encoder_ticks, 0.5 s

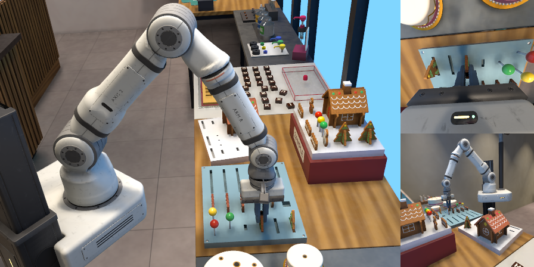R joints 57 37 116 -1 27 -97, 317 -393 36, -1 0 -100, -65 76 0, 7. Torso joints 506. Base. Camera -428 -853 874, 63 56 -54, 64 -77 -6
2693,2469,3372,2040,2353,947,7,506,0,0,2048

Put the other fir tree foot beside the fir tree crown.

2693,2432,3373,2041,2388,946,0,506,0,0,2048
